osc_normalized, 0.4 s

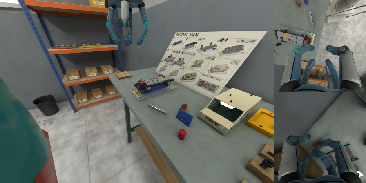R 505 -636 59, 36 -13 -93, -87 33 -38, 13, tips 0 -40 123, 15 0 123, 0 -14 92, -56 0 123. L 354 279 239, 0 0 -100, -78 -62 0, 44, tips 0 29 123, 29 0 123, 0 -28 123, -29 0 123. Base. Head 42 32. Camera 143 59 254, 63 56 -53, 66 -75 0

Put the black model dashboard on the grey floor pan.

[-0.025, 0.010, -0.071, 0.000, 0.001, 0.014, 0.85, 0.000, 0.000, 0.000, 0.000, 0.000, 0.000, 0.000, 0.001, -0.043, 0.000, 0.000, 0.000, 0.000, 0.000, 0.000, 0.000, 0.000, 0.000, 0.30, 0.000, 0.000, 0.000, 0.000, 0.000, 0.000, 0.000, 0.000, 0.000, 0.000, 0.000, 0.000, 0.000, 0.000, 0.000, 0.000, 0.000]
